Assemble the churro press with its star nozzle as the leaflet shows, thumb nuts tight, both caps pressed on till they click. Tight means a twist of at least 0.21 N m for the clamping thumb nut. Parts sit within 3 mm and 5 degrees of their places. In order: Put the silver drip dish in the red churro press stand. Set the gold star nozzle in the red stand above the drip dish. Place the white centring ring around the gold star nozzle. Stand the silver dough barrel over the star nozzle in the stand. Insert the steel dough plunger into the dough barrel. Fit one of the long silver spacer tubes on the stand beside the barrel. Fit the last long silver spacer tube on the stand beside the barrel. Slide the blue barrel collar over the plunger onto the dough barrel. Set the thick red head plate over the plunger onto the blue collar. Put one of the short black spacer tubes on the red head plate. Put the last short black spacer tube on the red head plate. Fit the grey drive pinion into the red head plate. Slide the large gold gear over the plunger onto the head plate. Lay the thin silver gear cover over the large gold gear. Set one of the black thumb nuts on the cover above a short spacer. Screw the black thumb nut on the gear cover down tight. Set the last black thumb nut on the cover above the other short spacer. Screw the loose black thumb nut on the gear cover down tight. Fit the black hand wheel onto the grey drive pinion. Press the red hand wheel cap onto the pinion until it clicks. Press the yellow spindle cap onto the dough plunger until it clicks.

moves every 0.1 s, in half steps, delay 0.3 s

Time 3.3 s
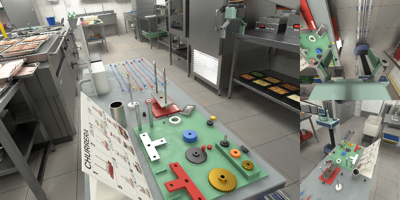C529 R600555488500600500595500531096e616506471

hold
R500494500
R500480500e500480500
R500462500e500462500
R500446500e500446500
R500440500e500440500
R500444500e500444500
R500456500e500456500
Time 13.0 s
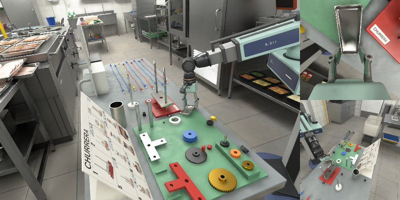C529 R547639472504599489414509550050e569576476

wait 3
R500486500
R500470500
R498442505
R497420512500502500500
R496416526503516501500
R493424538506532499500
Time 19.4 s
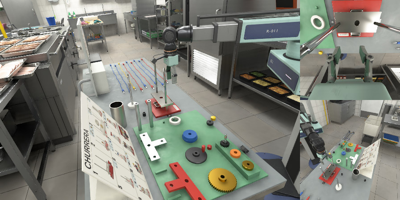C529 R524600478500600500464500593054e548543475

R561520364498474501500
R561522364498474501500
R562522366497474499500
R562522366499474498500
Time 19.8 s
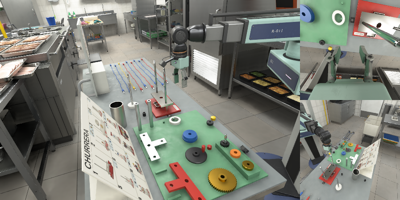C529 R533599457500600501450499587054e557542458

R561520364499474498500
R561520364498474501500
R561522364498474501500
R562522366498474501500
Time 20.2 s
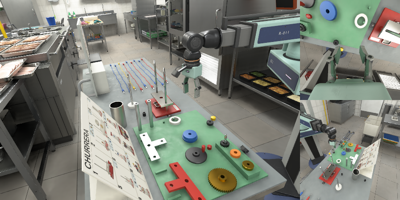C529 R542602436500600501438500578054e567545440

R561522364497474499500
R559520365497474499500
R559520365497472499500
R559522365500474500500
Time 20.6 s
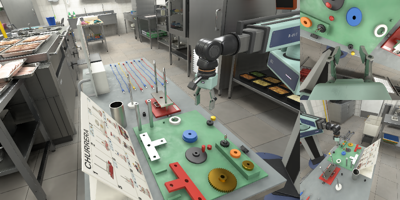C529 R552605414500600501427499569054e575548423

R561522364500474500500
R561522364500474500500
R560522367497474499500
R558528372497474499500
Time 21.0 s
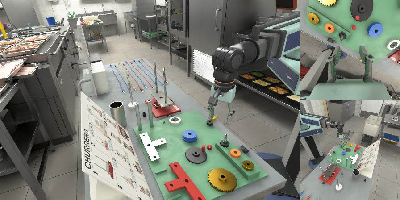C529 R561609393500600501418500557054e582551405

R548544394497480499500
R534560424499486498500
R518562457500492500500
R507554482
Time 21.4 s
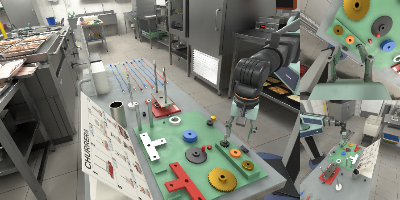C529 R571612371500600501411499545054e590554387

R504534494
hold
hold
R500500500
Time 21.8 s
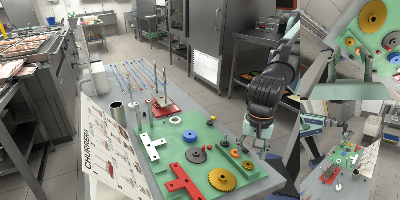C529 R575622361500600501408499539054e592561379

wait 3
R497508499499502498500
R497518499499504498500
R497532497497506499500
R498542496497506499500
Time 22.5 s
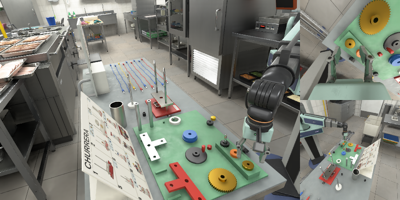C529 R575624361500600501408499539054e593563379

R499544498
R499536498500504500500
R498522501
R500510500
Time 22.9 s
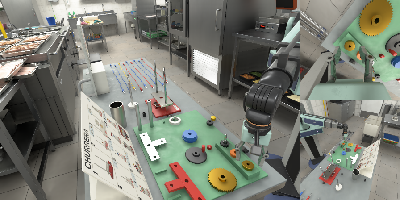C529 R575628361500600500409500541054e592567379

hold
R500500500500500500460
R500500500500500500460
R500500500500500500460
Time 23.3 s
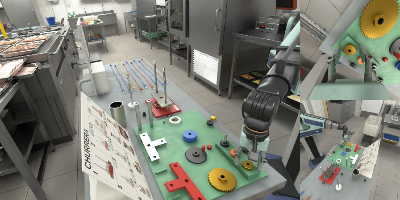C529 R574632361500600500410500543054e592570378

R500500500500500500460
R500502500500500500465
hold
hold
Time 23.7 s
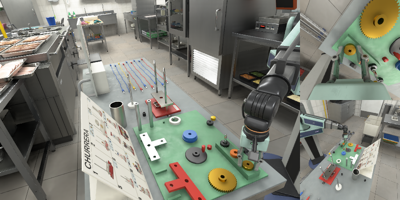C529 R575632361500600500410501543035e592570378

hold
R500488500
R500474500
R500448500
R496428506
R484416529
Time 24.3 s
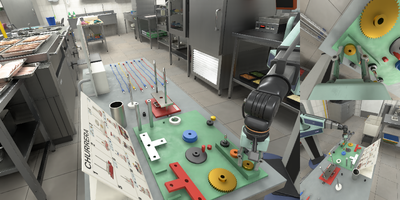C529 R574632361500600500410500543035e592570378

R466412558
R451418587
R440426607
R435432616
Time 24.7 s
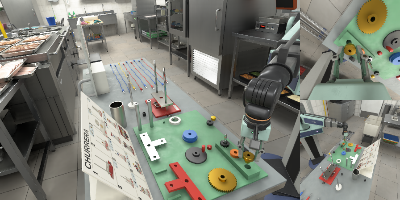C529 R573621363500600499409500543035e591562379

R435434620
R433436621
R433438621
R432436619
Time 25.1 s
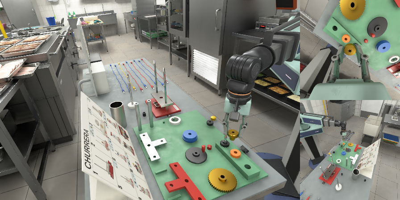C529 R564609379501600499410501543035e585552393

R432436619
R432436619
R433436621503502501500
R433438621
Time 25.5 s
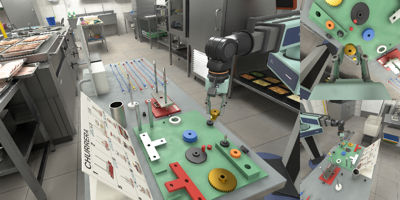C529 R554599398501600499410501543035e577544409

R433436621
R432436619
R432436619
R432436619
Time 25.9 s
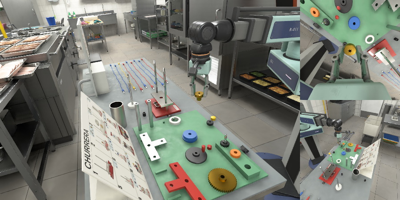C529 R543588418500600499410501543035e568535424

R434436618
R432436619
R433436621
R433436621
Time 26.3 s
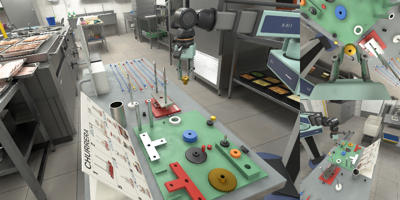C529 R532578437500600500410500543035e558527439

R433438621
R433444621500502500500
R432458619
R438494612
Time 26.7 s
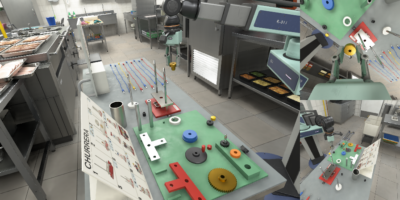C529 R522568456500600500410500543035e547518455

R445536598
R459584572
R475616543
R490638522
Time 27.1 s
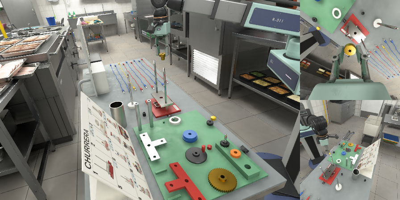C529 R511563475500600499410501544035e536511471

R497646508
R499648503
R500648500
R500640500
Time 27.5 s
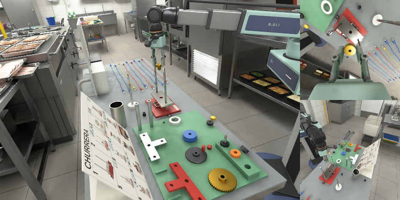C529 R507581482501600499410501544035e531525479

R502630499
R502602499
R502572499
R500538500
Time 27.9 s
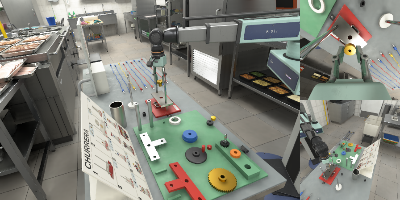C529 R507604482501600500410501544035e531545480

hold
R500504500
hold
hold
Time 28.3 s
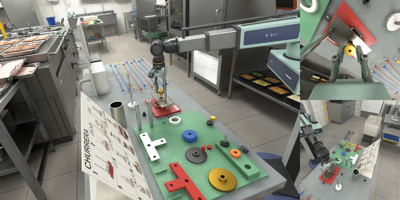C529 R507616482500600500410500544035e532557480

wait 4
R500502500
R500504500
R500510500
R500512500501500502500
R500514500
R500514500
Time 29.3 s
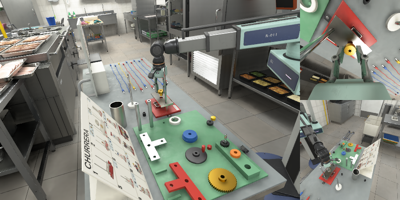C529 R507617482500600500410500544035e532558480

R500514500
R500514500
R500514500
R500514500
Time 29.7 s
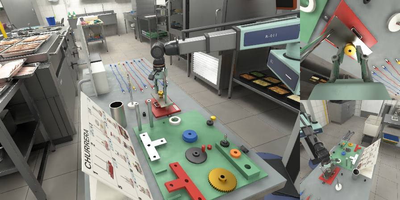C529 R507619482499600500410500544035e532560479

R500514500
R500514500
R500514500
R500514500
